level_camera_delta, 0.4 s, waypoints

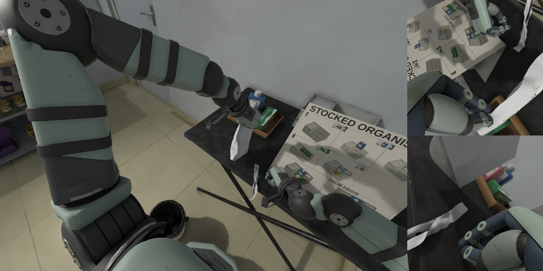R 255 563 272, 2 97 25, 5 -25 97, 0, tips 13 38 102, 21 42 105, 4 41 105, -8 35 51. L 138 374 388, 2 78 62, -91 -24 34, 0, tips 13 -31 106, 20 -39 105, 4 -39 106, -8 -36 47. Base. Head 35 48. Camera 1327, 0 75 67, 100 0 0

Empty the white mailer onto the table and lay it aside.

R500500500t500501500i500498500m500500500r500500500 L511488495506501508500t501484495i498505498m501506497r500500500 B500500500
